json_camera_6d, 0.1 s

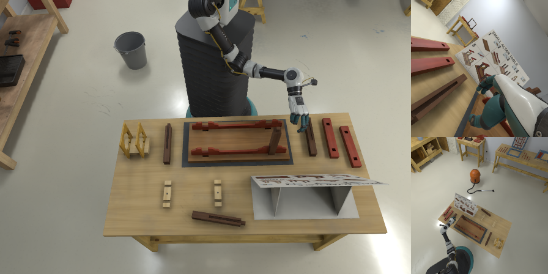R 417 -53 1264, -5 80 59, 23 59 -77, 56, tips 15 11 124, 24 82 125, 6 83 125, -10 40 65, -21 39 59. Base. Camera 1156, -6 -52 -85
{"arm": {"position": [0.417, -0.053, 1.264], "rotation": [0.972, -0.095, 0.217, 0.230, 0.589, -0.775], "gripper": 0.056, "thumb": [0.015, 0.011, 0.124], "index": [0.024, 0.082, 0.125], "middle": [0.006, 0.083, 0.125], "ring": [-0.010, 0.040, 0.065], "little": [-0.021, 0.039, 0.059]}, "base": [0.000, 0.000, 0.000]}

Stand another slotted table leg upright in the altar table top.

{"arm": {"position": [0.426, -0.052, 1.269], "rotation": [0.913, -0.155, 0.378, 0.398, 0.552, -0.733], "gripper": 0.056, "thumb": [0.015, 0.011, 0.124], "index": [0.024, 0.083, 0.126], "middle": [0.006, 0.083, 0.125], "ring": [-0.010, 0.040, 0.066], "little": [-0.021, 0.039, 0.059]}, "base": [0.000, 0.000, 0.000]}
